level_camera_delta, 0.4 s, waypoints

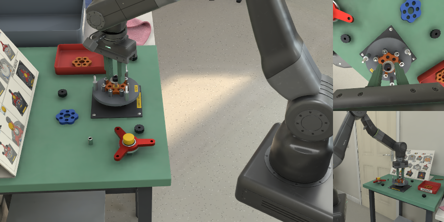R -116 777 1066, 0 100 0, -86 0 51, 28. Base. Camera 1705, 2 64 77, 100 -3 0

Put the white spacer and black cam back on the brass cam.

R500502501500500500496 B500500500
